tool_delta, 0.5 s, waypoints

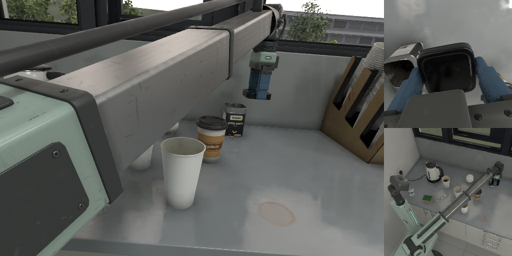R 216 125 732, 0 100 -1, 5 -1 -100, 81. Camera 312, 2 34 94, 100 -7 0

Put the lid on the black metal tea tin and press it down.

R473382500501500498490
